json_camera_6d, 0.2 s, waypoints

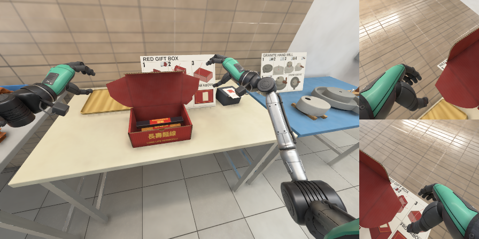R 144 -198 569, -51 0 86, -31 -93 -19, 82, tips 15 -2 125, 21 95 125, 4 95 125, -12 96 122, -27 97 106. L -334 -140 483, 15 -10 98, -15 98 12, 48, tips 15 -15 125, 21 -78 125, 4 -78 125, -13 -78 121, -28 -81 109. Base. Head -12 32. Camera 469, 3 -75 -66
{"right": {"position": [0.144, -0.198, 0.569], "rotation": [-0.804, 0.366, -0.469, -0.314, -0.931, -0.188], "gripper": 0.082, "thumb": [0.015, -0.002, 0.125], "index": [0.021, 0.095, 0.125], "middle": [0.004, 0.095, 0.125], "ring": [-0.012, 0.096, 0.122], "little": [-0.027, 0.097, 0.106]}, "left": {"position": [-0.334, -0.140, 0.483], "rotation": [0.977, 0.167, -0.132, -0.151, 0.981, 0.122], "gripper": 0.048, "thumb": [0.015, -0.015, 0.125], "index": [0.021, -0.078, 0.125], "middle": [0.004, -0.078, 0.125], "ring": [-0.013, -0.078, 0.121], "little": [-0.028, -0.081, 0.109]}, "base": [0.000, 0.000, 0.000], "head": [-0.210, 0.557]}

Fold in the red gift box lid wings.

{"right": {"position": [0.144, -0.198, 0.569], "rotation": [-0.803, 0.366, -0.470, -0.314, -0.931, -0.188], "gripper": 0.083, "thumb": [0.015, -0.002, 0.125], "index": [0.021, 0.095, 0.125], "middle": [0.004, 0.096, 0.125], "ring": [-0.012, 0.096, 0.122], "little": [-0.027, 0.096, 0.106]}, "left": {"position": [-0.334, -0.140, 0.483], "rotation": [0.977, 0.168, -0.130, -0.152, 0.981, 0.121], "gripper": 0.048, "thumb": [0.015, -0.016, 0.125], "index": [0.021, -0.078, 0.125], "middle": [0.004, -0.078, 0.126], "ring": [-0.013, -0.078, 0.121], "little": [-0.028, -0.080, 0.109]}, "base": [0.000, 0.000, 0.000], "head": [-0.210, 0.557]}
